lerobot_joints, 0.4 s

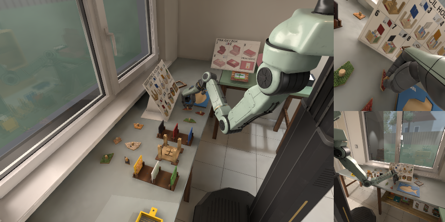R joints 63 23 92 31 -93 -50, 442 -454 40, 0 0 -100, 100 -9 0, 1, tips 20 40 148, 22 69 150, 8 53 85, -14 48 76. Torso joints 553. Base. Camera 280 617 779, 23 -78 -59, -96 -27 -2
{"j1.pos": 62.8, "j2.pos": 23.1, "j3.pos": 92.0, "j4.pos": 30.7, "j5.pos": -92.5, "j6.pos": -49.9, "grip.pos": 1, "thumb_x.pos": 19.5, "thumb_y.pos": 40.3, "thumb_z.pos": 148.3, "index_x.pos": 21.5, "index_y.pos": 68.8, "index_z.pos": 150.2, "middle_x.pos": 8.1, "middle_y.pos": 52.8, "middle_z.pos": 85.3, "ring_x.pos": -13.5, "ring_y.pos": 48.5, "ring_z.pos": 75.7, "t1.pos": 552.9, "forward.pos": 0.0, "left.pos": 0.0, "turn_left.pos": 0.0}

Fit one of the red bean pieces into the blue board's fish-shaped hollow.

{"j1.pos": 64.2, "j2.pos": 28.0, "j3.pos": 92.2, "j4.pos": 26.9, "j5.pos": -93.3, "j6.pos": -40.8, "grip.pos": 0, "thumb_x.pos": 19.7, "thumb_y.pos": 43.8, "thumb_z.pos": 147.5, "index_x.pos": 22.0, "index_y.pos": 66.1, "index_z.pos": 149.4, "middle_x.pos": 8.1, "middle_y.pos": 52.8, "middle_z.pos": 82.6, "ring_x.pos": -13.6, "ring_y.pos": 49.0, "ring_z.pos": 74.8, "t1.pos": 552.9, "forward.pos": 0.0, "left.pos": 0.0, "turn_left.pos": 0.0}
